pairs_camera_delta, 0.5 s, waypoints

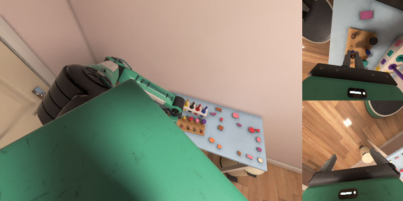R 625 575 352, 0 54 84, -62 -66 43, 110. L 138 134 871, 0 54 84, 26 -81 52, 14. Base. Head 52 57. Camera 864, 0 -54 -84

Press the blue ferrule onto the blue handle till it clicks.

R: position x=+0 y=+0 z=+1 rotation rx=+0.0 ry=-0.1 rz=+0.0 | L: position x=+163 y=-88 z=-24 rotation rx=+0.2 ry=+2.6 rz=+4.9 grip=-14 | base forward=+0 left=+0 turn_left=+0.0
